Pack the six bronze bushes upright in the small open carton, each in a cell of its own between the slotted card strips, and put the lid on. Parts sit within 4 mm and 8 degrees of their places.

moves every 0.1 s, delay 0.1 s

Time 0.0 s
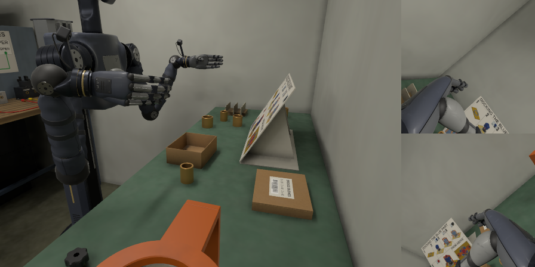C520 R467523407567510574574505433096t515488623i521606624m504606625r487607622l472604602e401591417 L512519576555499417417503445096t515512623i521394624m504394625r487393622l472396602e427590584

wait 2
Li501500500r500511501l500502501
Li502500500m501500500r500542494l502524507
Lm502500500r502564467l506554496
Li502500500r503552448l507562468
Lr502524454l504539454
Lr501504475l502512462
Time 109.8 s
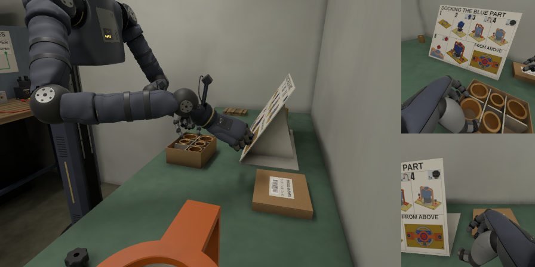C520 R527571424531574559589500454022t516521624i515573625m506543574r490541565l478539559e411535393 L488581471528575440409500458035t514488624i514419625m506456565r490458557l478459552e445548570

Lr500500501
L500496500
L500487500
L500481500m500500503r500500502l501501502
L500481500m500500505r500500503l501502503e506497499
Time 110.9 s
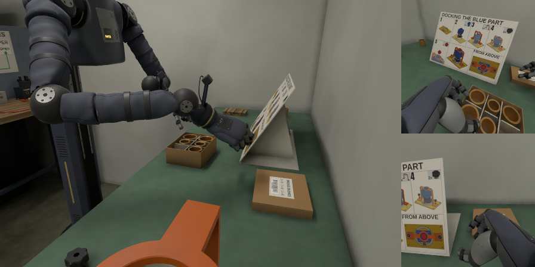C520 R527571424531574559589500454022t516521624i515573625m506543574r490541565l478539559e411535393 L488573471527575440409500458035t515488624i515419625m506457574r490460565l478460557e447547570

Ll501500502 B516500485
B531499470
R503503498 L504502498 B544498457
B550498452
R502502497 B549498454
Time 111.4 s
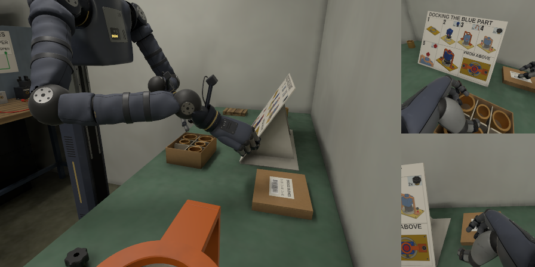C520 R533571406537574556583500445022t516521624i515573625m506543574r490541565l478539559e415535386 L498573458521575437405500468035t515488624i515419625m506457574r490460566l479460559e472547557

B541498460
B527499472
B511500490
R498497504 L497498503
hold
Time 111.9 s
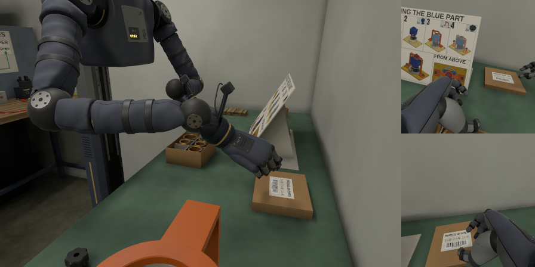C520 R538571387542574552577501436022t516521624i515573625m506543574r490541565l478539559e417535381 L509574442514575436402500478035t515488624i515419625m506457574r490460566l479460559e489547547

hold
hold
hold
hold
hold
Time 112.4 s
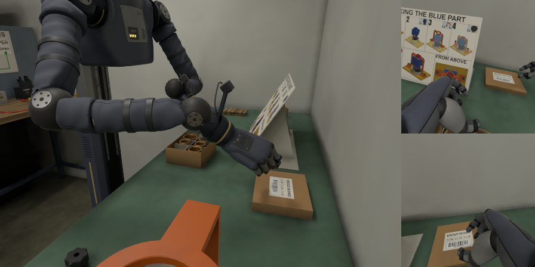C520 R538571388542574552577501437022t516521624i515573625m506543574r490541565l478539559e417535382 L508573443515575435403500478035t515488624i515419625m506457574r490460566l479460559e488547548

hold
hold
L504499517500498500500t500504500i500496500
L507498535500496500500
L508497547500495500500i500497500e501492541
